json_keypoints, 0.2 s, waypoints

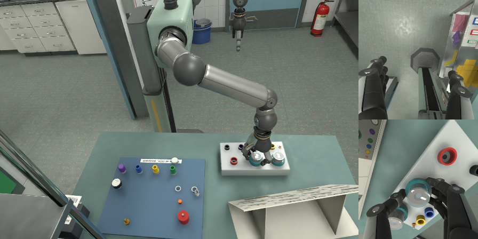R 447 -541 80, -3 0 -100, -74 68 2, 49, tips 0 -33 144, 23 25 147, 0 34 146, -23 23 147. L 380 155 236, 0 0 -100, 0 -100 0, 126, tips 0 76 145, 23 -74 147, 0 -74 147, -23 -74 147. Base. Camera 312 -1157 945, -19 68 -71, 98 14 -12
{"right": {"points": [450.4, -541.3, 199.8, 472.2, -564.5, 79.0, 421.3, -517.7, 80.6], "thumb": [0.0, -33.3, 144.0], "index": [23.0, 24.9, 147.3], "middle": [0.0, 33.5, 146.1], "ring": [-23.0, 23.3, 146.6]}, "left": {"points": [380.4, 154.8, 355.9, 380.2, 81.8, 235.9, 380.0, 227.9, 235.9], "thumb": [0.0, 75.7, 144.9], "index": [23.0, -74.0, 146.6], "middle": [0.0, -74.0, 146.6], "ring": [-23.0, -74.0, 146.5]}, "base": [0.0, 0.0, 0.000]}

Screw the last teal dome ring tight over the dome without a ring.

{"right": {"points": [451.9, -543.0, 200.7, 447.0, -570.2, 80.7, 448.7, -515.3, 80.8], "thumb": [0.0, -12.7, 138.5], "index": [23.0, 12.3, 143.5], "middle": [0.0, 20.8, 144.4], "ring": [-23.0, 9.8, 142.6]}, "left": {"points": [380.6, 154.9, 355.2, 380.6, 81.9, 235.3, 380.4, 227.9, 235.2]}, "base": [0.0, -0.2, 0.000]}
